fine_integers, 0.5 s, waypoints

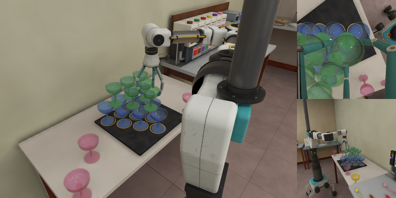R 389 -422 237, 0 0 -100, -26 97 0, 84, tips 0 -48 199, 43 24 200, -42 24 199. Base. Camera -8 383 771, 38 -75 -55, -89 -46 0
38940,-42206,23718,4083,-31114,1,8439,0,-4795,19905,4261,2426,19966,-4234,2424,19950,0,0,0

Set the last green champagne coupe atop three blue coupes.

38953,-42209,23544,4077,-31130,-18,8518,0,-4905,19907,4365,2433,19968,-4348,2522,19951,-4,-1,0
